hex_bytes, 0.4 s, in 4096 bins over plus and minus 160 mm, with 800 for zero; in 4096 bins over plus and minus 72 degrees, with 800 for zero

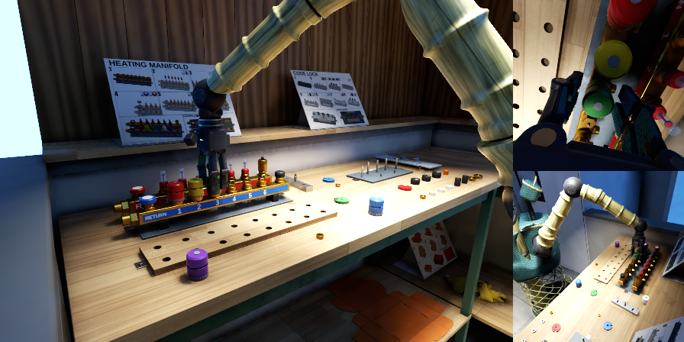R -121 233 806, 1 100 0, -57 0 82, 56. Base. Camera 1218, 0 25 97, 100 0 0

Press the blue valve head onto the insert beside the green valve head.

7EC7EF6D28008008007E2800800800
